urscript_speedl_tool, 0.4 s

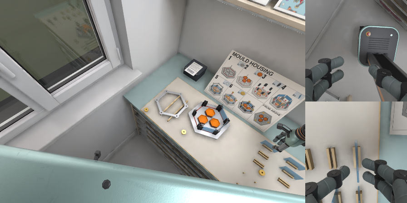R 628 743 193, 0 100 0, 70 0 71, 19, tips 0 -18 145, 12 17 147, -12 18 147. L -226 719 48, 0 100 0, 99 0 -15, 38, tips 0 28 146, 12 -27 147, -12 -27 147. Base. Camera 826, 0 86 52, 100 0 0

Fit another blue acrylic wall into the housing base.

speedl(in_tool([0.003, 0.002, 0.041, 0.00, 0.00, 0.01]), a=5) # right
rq_move(217) # right
set_thumb([0.000, 0.000, 0.000]) # right
set_index([0.000, 0.000, 0.000]) # right
set_middle([0.000, 0.000, 0.000]) # right
speedl(in_tool([0.000, 0.000, 0.000, 0.00, 0.00, 0.00]), a=5) # left
rq_move(177) # left
set_thumb([0.000, 0.000, 0.000]) # left
set_index([0.000, 0.000, 0.000]) # left
set_middle([0.000, 0.000, 0.000]) # left
set_base([0.000, 0.000, 0.000])
